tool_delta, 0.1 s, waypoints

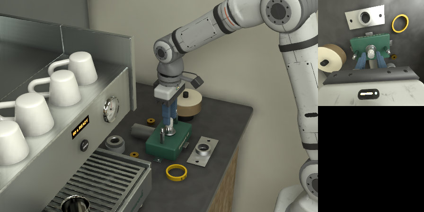R 28 764 1126, 0 100 0, -45 0 -89, 30. Base. Camera 864, 0 54 84, 100 0 0

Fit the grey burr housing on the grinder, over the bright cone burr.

R487509466500500475538 B499500500
